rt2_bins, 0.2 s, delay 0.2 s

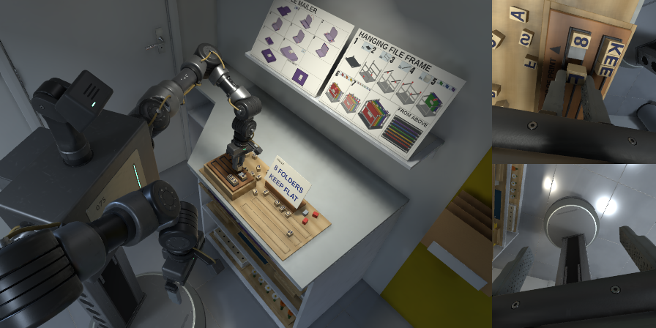R 371 -110 434, 0 0 -100, 0 -100 0, 110. L 263 536 116, -7 -11 -99, -53 -84 13, 21. Camera 597 -426 1223, -20 65 -73, 94 33 3

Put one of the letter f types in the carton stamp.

0 128 128 128 128 128 128 0 128 128 128 128 128 128 218
